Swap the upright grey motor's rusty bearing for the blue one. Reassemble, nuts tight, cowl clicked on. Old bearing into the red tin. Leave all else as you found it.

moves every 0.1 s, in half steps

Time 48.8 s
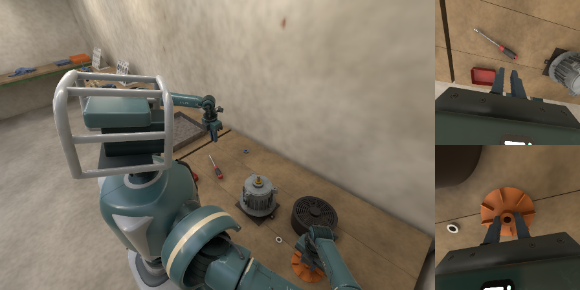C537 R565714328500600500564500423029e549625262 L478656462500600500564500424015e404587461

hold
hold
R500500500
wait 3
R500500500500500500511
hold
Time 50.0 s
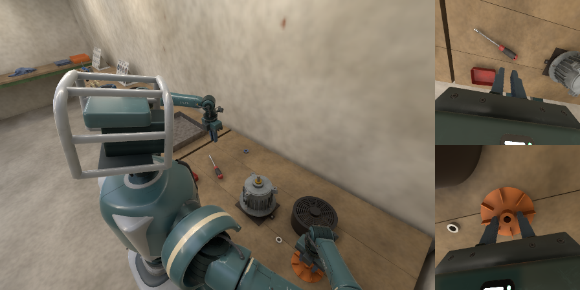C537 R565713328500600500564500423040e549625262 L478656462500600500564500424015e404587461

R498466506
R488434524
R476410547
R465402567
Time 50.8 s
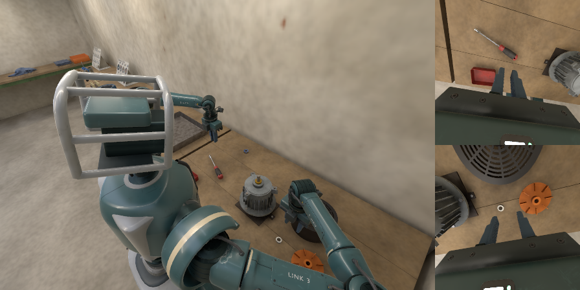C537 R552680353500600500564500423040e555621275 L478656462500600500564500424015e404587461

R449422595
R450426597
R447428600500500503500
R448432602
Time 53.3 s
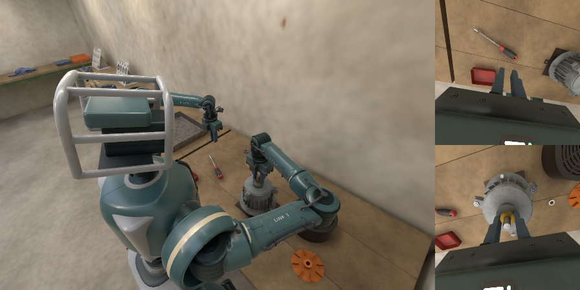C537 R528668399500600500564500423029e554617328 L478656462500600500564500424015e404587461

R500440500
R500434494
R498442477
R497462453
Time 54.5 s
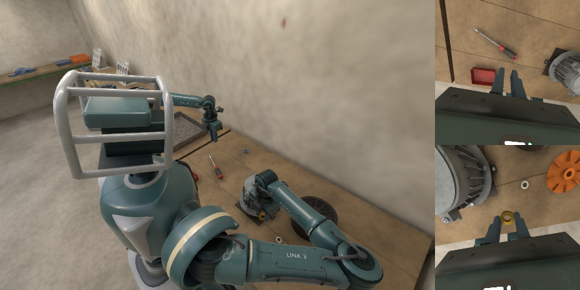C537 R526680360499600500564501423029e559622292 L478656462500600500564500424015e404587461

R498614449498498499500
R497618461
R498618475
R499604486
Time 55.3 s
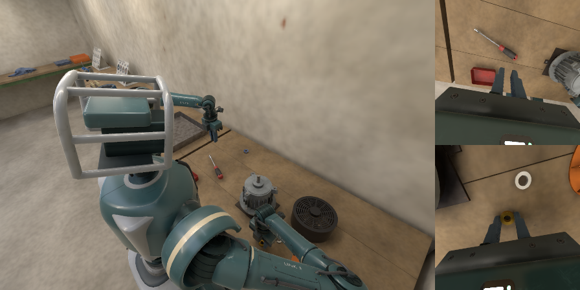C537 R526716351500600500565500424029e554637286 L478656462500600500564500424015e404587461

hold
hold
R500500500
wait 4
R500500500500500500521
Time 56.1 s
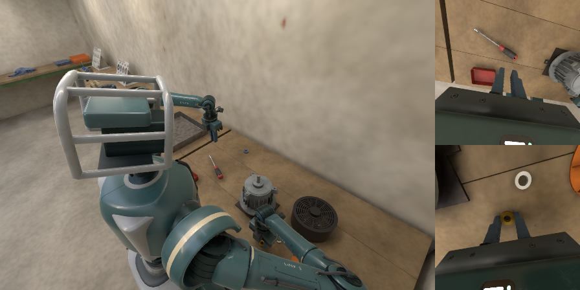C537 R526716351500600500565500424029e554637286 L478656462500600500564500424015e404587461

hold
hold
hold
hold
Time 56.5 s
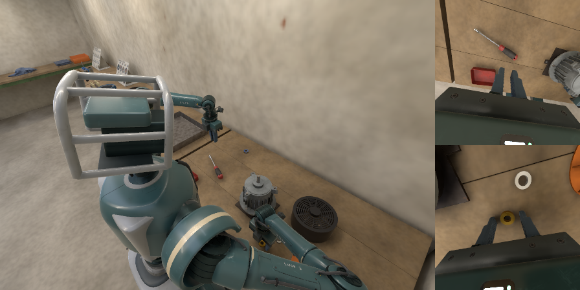C537 R526716351500600500565500424050e554637286 L478656462500600500564500424015e404587461

hold
R500496500 L511500491498500499500
R502488501 L528500474496500499500
R511464499500502500500 L551500452493500499500
R529430496500504500500 L572498430492500501500
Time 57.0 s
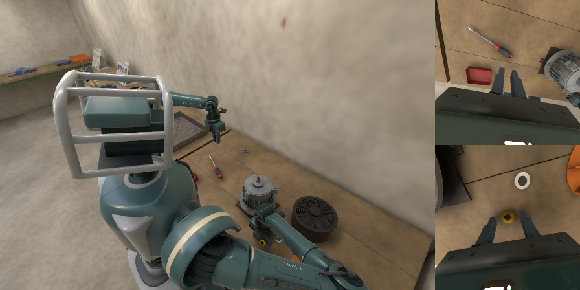C537 R526714351500600500565500424050e555635285 L482656458501600498564498424015e409587461

R550410493500504500500 L585500417490500499500e590486487
R572406490500506500500 L590500411488500498500e594488482
R585410486500506500500 L591502414490498497500e592496478
R593416486500506500500 L591506414490498497500e593504474
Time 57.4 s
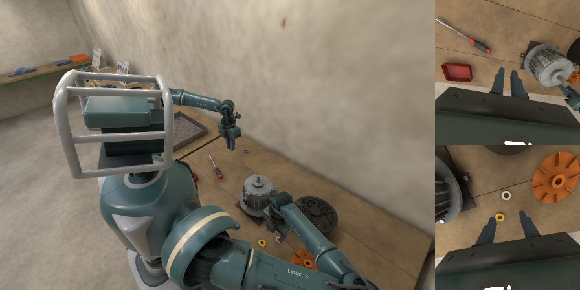C537 R540693349500600500561500421050e555624276 L502656439501600491565492424015e429585457

R595420486500506500500 L589512413488500498500e591512470
R600422487500508500500 L589516416488500498500e591516464
R600424487500508500500 L579526425490500497500
R599424484498508499500 L560540441491500498500
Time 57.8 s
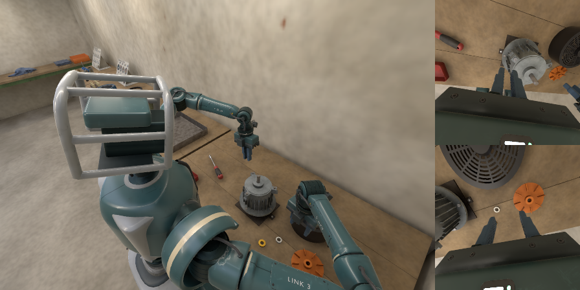C537 R557679347500600501557501418050e554617271 L518659424502599484565486425015e448588450

R598422486498508499500 L538544464494500498500
R597422487498506499500 L516540487
R586430488500506500500 L504530498
R567442491500506500500 L499520502
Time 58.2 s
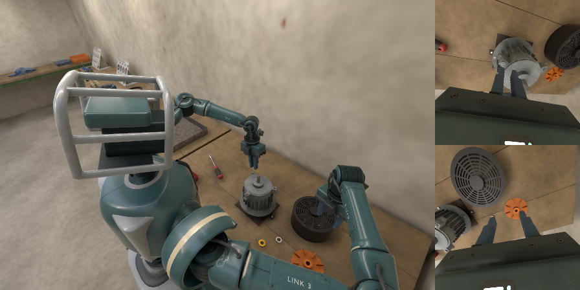C537 R578663344500600500553500415050e555613272 L525667417503598481565483426015e453593448

R542462494 L500510500
R518482497
R504496498
hold
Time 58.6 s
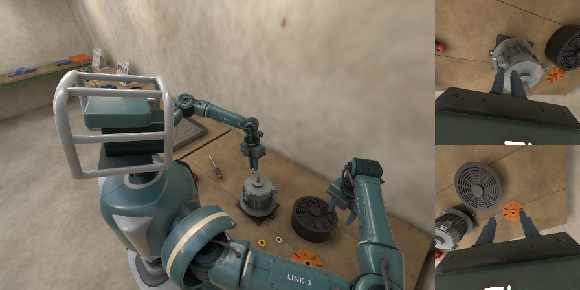C537 R585656342499600500551500414050e555611274 L525669417503598481565483426015e454594448

hold
hold
L495510503
L490520505
L492522504
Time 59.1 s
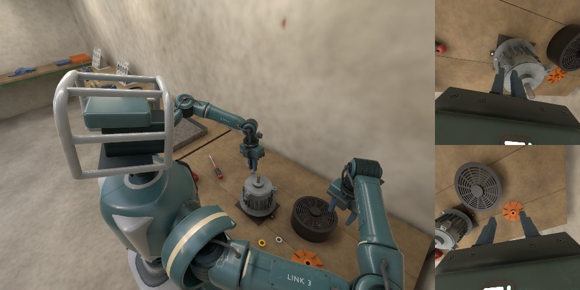C537 R585656342500600500551500414050e555611274 L524672418503598481565483426015e453595448

L497516500
L500508500
hold
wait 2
L500502500
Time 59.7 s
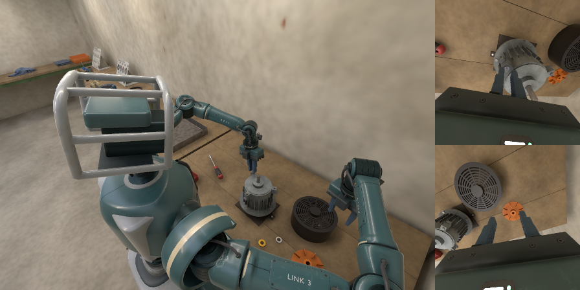C537 R585656342500600500551500414050e555611274 L524673418503598481565483426015e453596449

L500508500
L500512500
L500512500
L500510500
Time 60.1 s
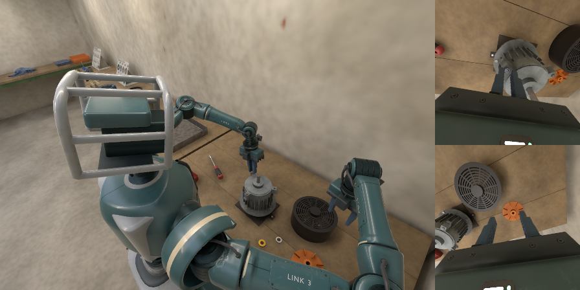C537 R585656342500600500551500414050e555611274 L524675418503598481565483426015e453597449

L500510500
L500512500
L500512500
L500508500
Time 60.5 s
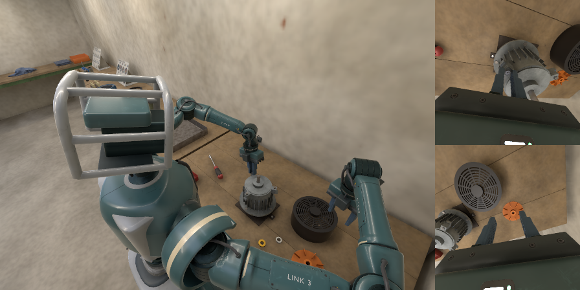C537 R585656342500600500551500414050e555611274 L524677418503598481565483426015e454598449

L500500500
hold
hold
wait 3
L502500501
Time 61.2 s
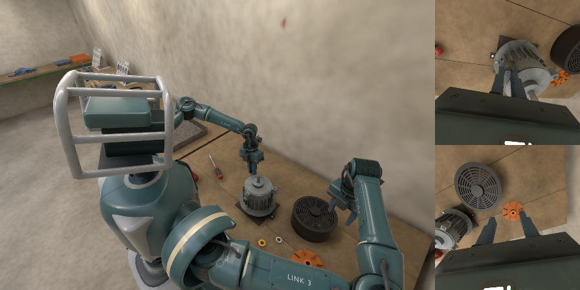C537 R585656342500600500551500414050e555612274 L524677418503598481565483426015e454598449

L503498503
L503500500
hold
L500502500
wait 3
L502502501500500500485
hold
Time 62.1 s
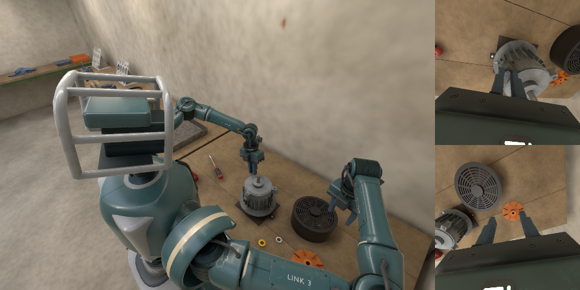C537 R585656342500600500551500414050e555611274 L524677418503598481565483426015e454598449

hold
hold
hold
hold
hold
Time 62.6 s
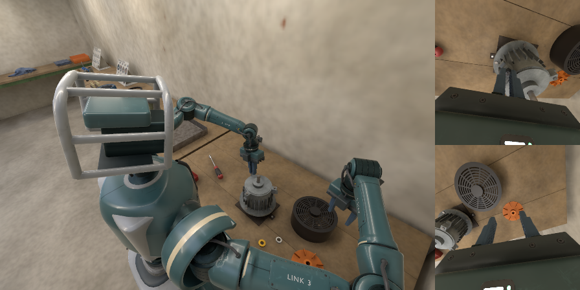C537 R585656342500600500551500414050e555611274 L524677418503598481565483426009e454598449

hold
L500502500500498500500
L500504500500492500500
L500506500499484502500
L500508500496466507500
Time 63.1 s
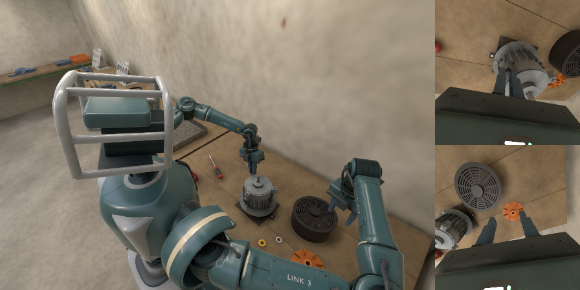C537 R585656342500600500551500414050e555611274 L524677418504598481571484431009e454598449

L500508500495444512500
L500508500496428515500
L500508500497426516500
L500508500498452512500
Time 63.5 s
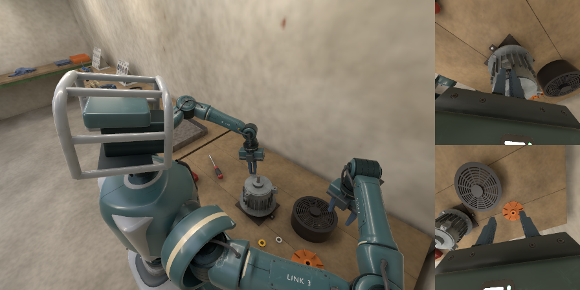C537 R585656342500600500551500414050e555611274 L524677418503598480595491471009e454597448

L500508500499480504500
hold
hold
L500506500499462507508e504484493
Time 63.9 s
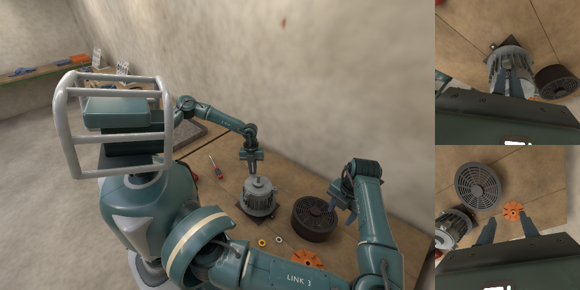C537 R585656342500600500551500414050e555612274 L524677418503598480597492477009e455596448

L500504500497422516500
L500502500495394522500
L500500500495382525500
L501500498495378525500e511470481
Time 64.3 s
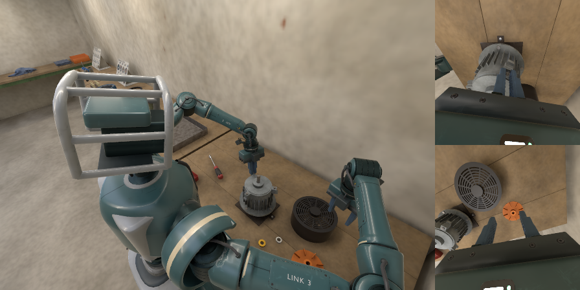C537 R585656342500600500551500414050e555611274 L524677418503598481586507551010e456591445

L501500498495378525500e509476484
L501500498495378525500e505488491
L500500500495378525500e501498498
L500500500493378523500e500498500
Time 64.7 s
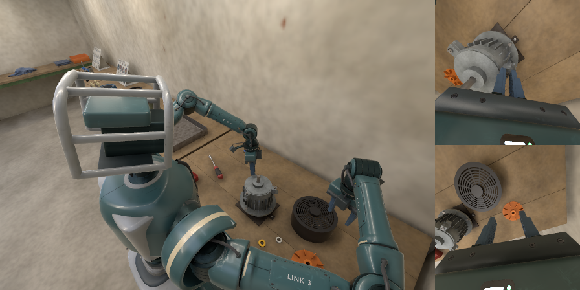C537 R585656342500600500551500414050e555611274 L524677418503598481514518597010e457588443

L500500500493376523500e501498498
L500502500495376525500e501500498
L500502500495378525500e503504500
L500502500495378525500e500502500
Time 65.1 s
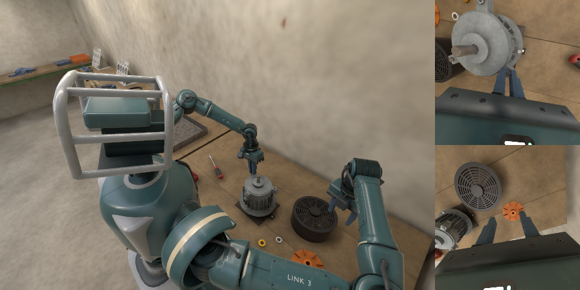C537 R585656342500600500551500414050e555611274 L524677418504598481432516571010e457588443

L500502500494378526500e500502500
L500502500494378526500e497504503
L500502500495378525500e499502502
L500502500495378525500e500500500
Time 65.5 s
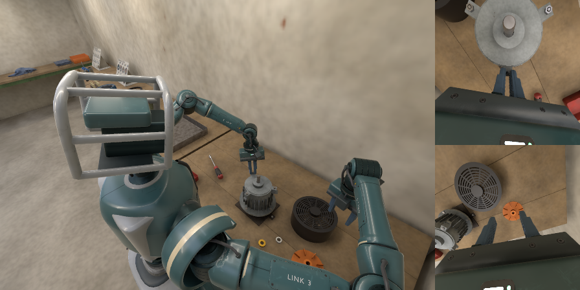C537 R585656342500600500551500414050e555612274 L524677418504598481400502492010e457588443

L500502500495378525500e501498498
L500500500494378526500
L500502500493386523500e507488488
L500500500497426516500
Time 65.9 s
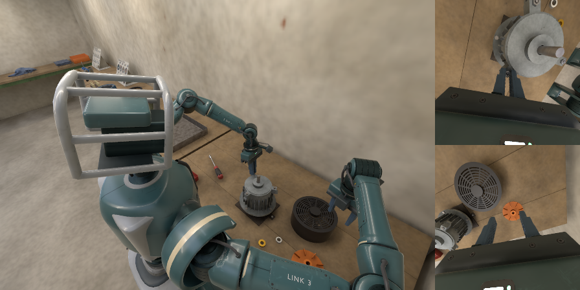C537 R585656342500600500551500414050e555611274 L524677418503598480439486422010e458587442

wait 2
L500500500500500500500
hold
L500500500500506497510
L500500500501534493500
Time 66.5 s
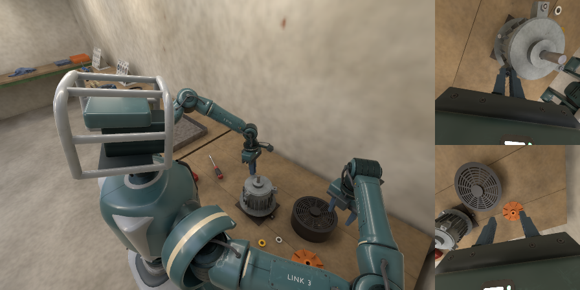C537 R585656342500600500551500414050e555612274 L524677418503598481442486419012e458586441

L500498500503568487500
L500498500504598480500
L500498500504614477500
L499500502505620475500
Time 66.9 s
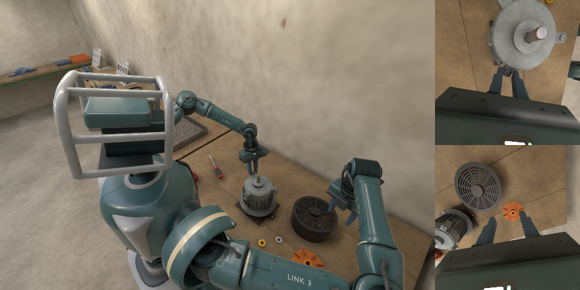C537 R585656342500600500551500414050e555612274 L524677418503598480405497469020e456590445

L502500501506622474500
L500500500506622474500
L500500500507622477500
L500500500507622477500
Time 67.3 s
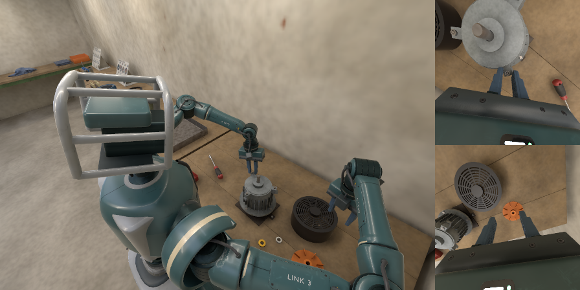C537 R585656342500600500551500414050e555612274 L524677418503598481416513553020e454596448

L500500500505622475500
L500500500505622475500e494516508
L500500500506622474500
L501500498506622474500
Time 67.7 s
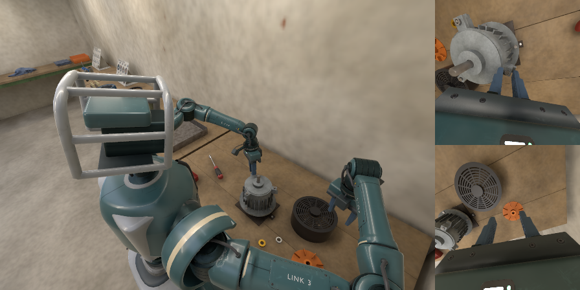C537 R585656342500600500551500414050e555611274 L524677418504598481490519598020e453600450

L500500500505622475500
L500500500505622475500
L500500500505622475500
L500500500505622475500e497514503
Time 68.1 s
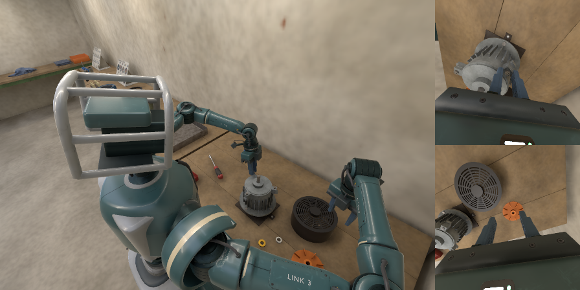C537 R585656342500600500551500414050e555611274 L524677418504598480563513577020e452605451

L500500500507622477500
L500500500506622474500
L500500500506622474500
L500502500505622475500e499512502
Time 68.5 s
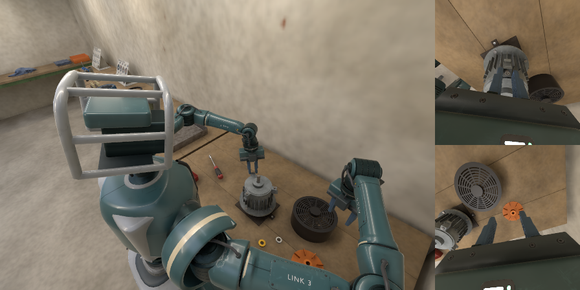C537 R585656342500600500551500414050e555612274 L524677418504598480599494489020e451608452

L501504498507622477500
L501502498508622475500
L500500500507614477500
L499500502503574487500
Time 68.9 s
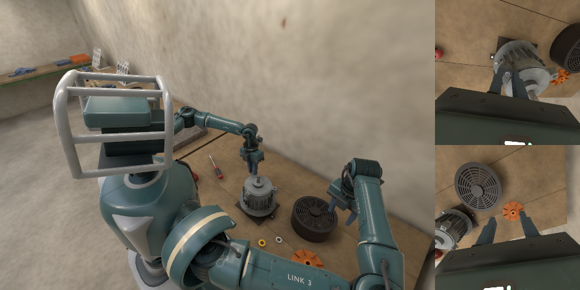C537 R585656342500600500551500414050e555611274 L524677418504598481555482418020e451611452

L502500501501530496500
hold
hold
L497500500499474504489
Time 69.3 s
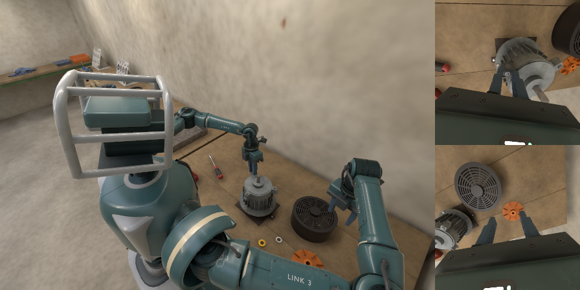C537 R585656342500600500551500414050e555611274 L524677418503598480543481412020e452612452

L499500502497444510500
L500500500496412517500e501486498
L500500500495392522500
L500500500495382525500
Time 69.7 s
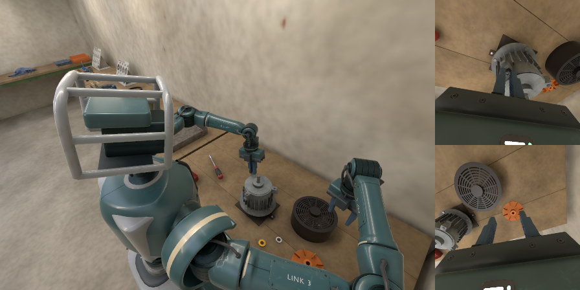C537 R585656342500600500551500414050e555612274 L524677418504598480585487449010e452609452

L500500500495378525497
L500500500495376525500
L500500500493378523500e501484498
L500500500493378523500
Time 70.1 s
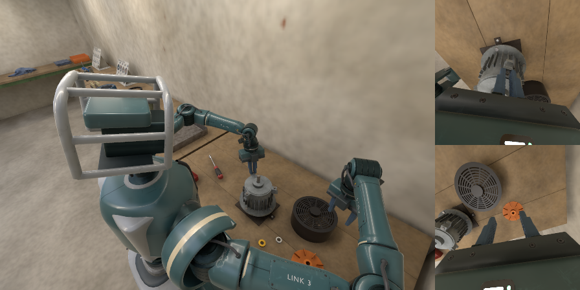C537 R585656342500600500551500414050e555611274 L524677418504598481597501523009e452607451

L500500500493378523500
L500500500494378526500e505480494
L500502500494378526500
L500502500495378525500
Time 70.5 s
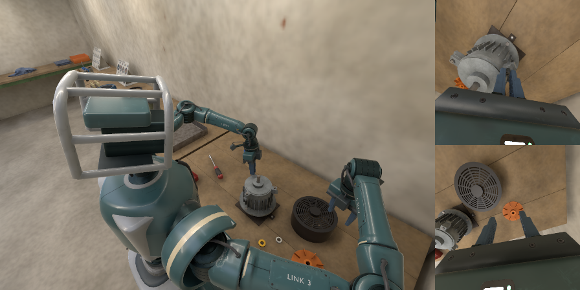C537 R585656342500600500551500414050e555612274 L524677418504598480533517593010e453603450

L500502500495378525500
L502502501494378526500
L502502501492376525500e508478491
L502502501495376525500
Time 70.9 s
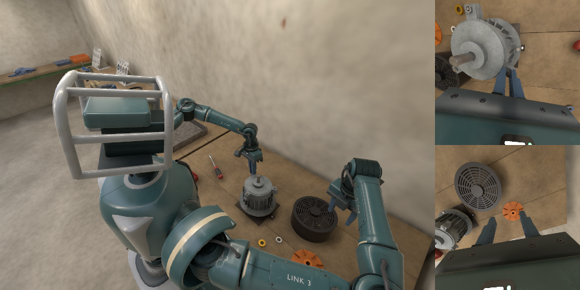C537 R585656342500600500551500414050e555612274 L524677418503598480457519588010e454599449

L500502500495378525500
L500502500495378525500
L500504500495378525500
L500504500494378526500
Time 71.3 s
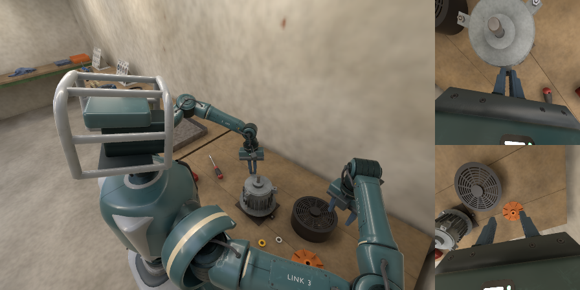C537 R585656342500600500551500414050e555612274 L524677418504598481401506511009e455594447

L500504500494378526500
L500502500495378525500e511470481
L500502500496386523500
L500502500497426516500
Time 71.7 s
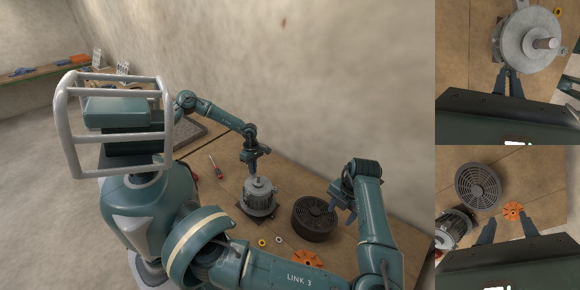C537 R585656342500600500551500414050e555611274 L524677418504598481427490432010e457588443

hold
L500502500499496502500
hold
L500502500500506500511
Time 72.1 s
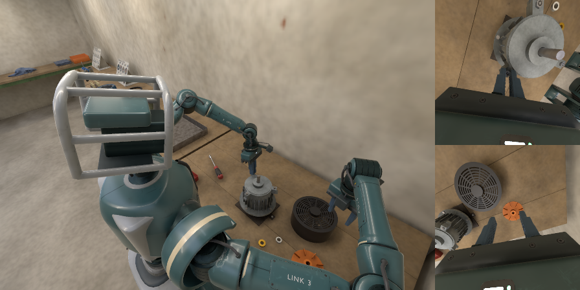C537 R585656342500600500551500414050e555611274 L524677418504598481437487423009e457587443

L500500500501536493500
L500498500502570486500
L500498500504598480500
L500498500507614477500
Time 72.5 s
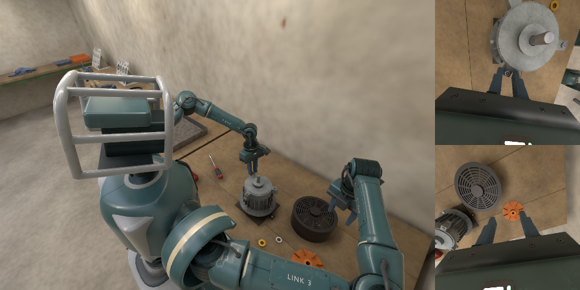C537 R585656342500600500551500414050e555611274 L524677418504598480410495457020e456591445

L500498500505622475500
L500498500505622475500e493522512
L500500500506622474500
L500500500506622474500
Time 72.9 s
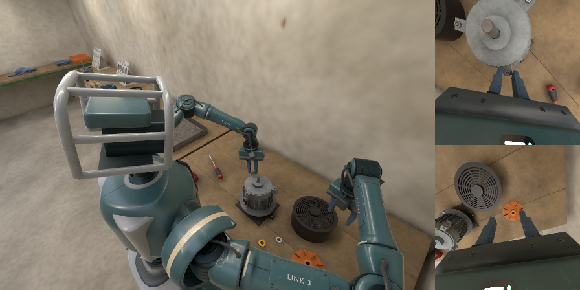C537 R585656342500600500551500414050e555612274 L524677418504598480410512541020e454596448

L500500500507622477500
L502500501507622477500
L502500501505622475500
L500500500505622475500e495514506
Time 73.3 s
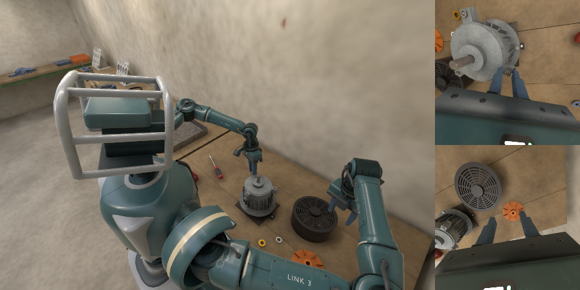C537 R585656342500600500551500414050e555612274 L524677418503598481476520595020e453601450

L500500500506622474500
L501500498506622474500
L500502500505622475500
L500500500505622475500
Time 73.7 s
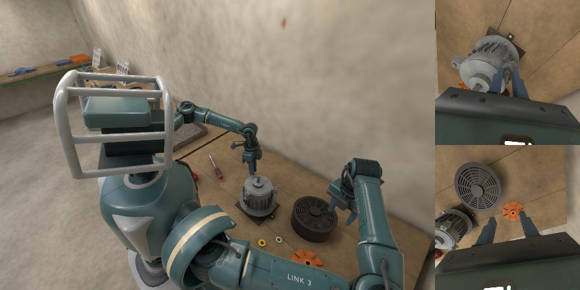C537 R585656342500600500551500414050e555611274 L524677418504598481561513578020e452605451

L500500500505622475500
L500500500507622477500e499512502
L500500500508622475500
L500500500506622474500
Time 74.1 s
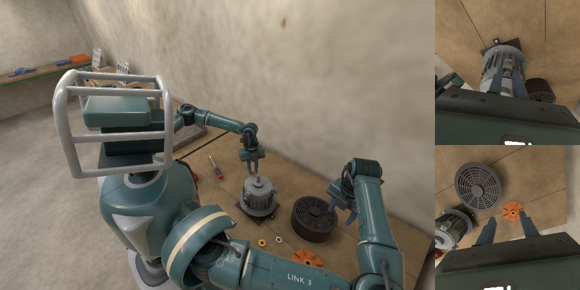C537 R585656342500600500551500414050e555611274 L524677418504598481600497503020e452608451

L500502500505622475500
L500502500505622475500
L500504500507622477500e501506498
L500502500507614477500
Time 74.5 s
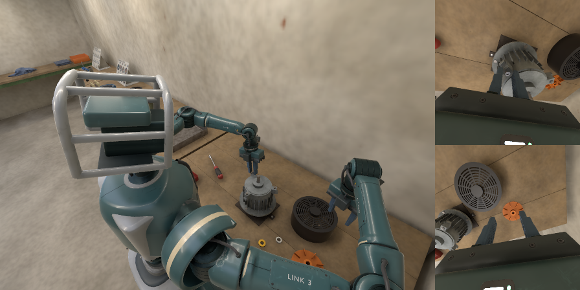C537 R585656342500600500551500414050e555611274 L524677418504598480564483426020e451611452

L500498500504574485500
L500498500502530494500
hold
hold
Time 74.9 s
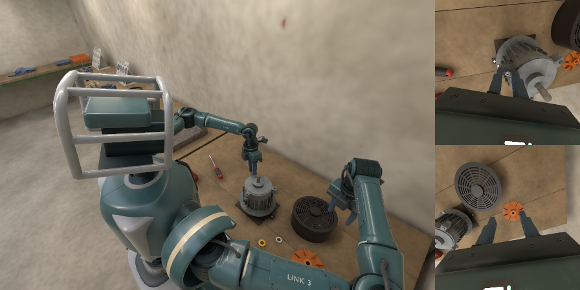C537 R585656342500600500551500414050e555612274 L524677418504598481535481408020e451611452

L500500500496464507488
L500500500496428515500
L500500500496400520500
L500502500495388522500
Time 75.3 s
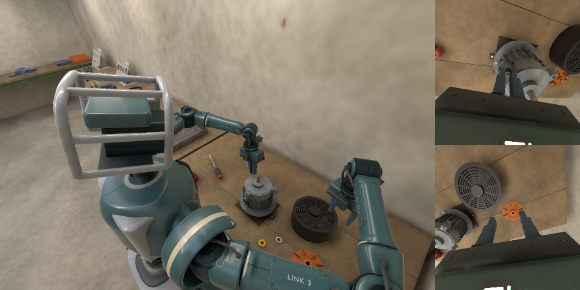C537 R585656342500600500551500414050e555612274 L524677418504598481572484432010e452610452

L500502500493380523500
L500502500492378525500e501486498
L500502500494378526500
L501502498495378525500
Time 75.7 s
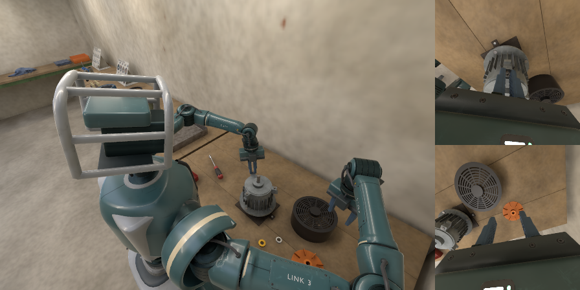C537 R585656342500600500551500414050e555611274 L524677418504598480600496501010e452608451

L501502498495378525500
L501500498493378523500e503482497
L501500498493376523500
L501500498493376523500
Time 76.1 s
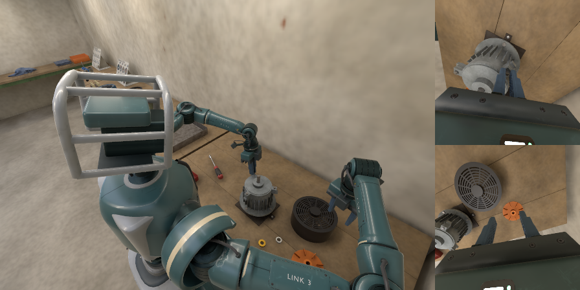C537 R585656342500600500551500414050e555611274 L524677418504598481554514583010e452604451

L503500500493378523500
L503500500494378526500e508478491
L502500501494378526500
L502502501495378525500
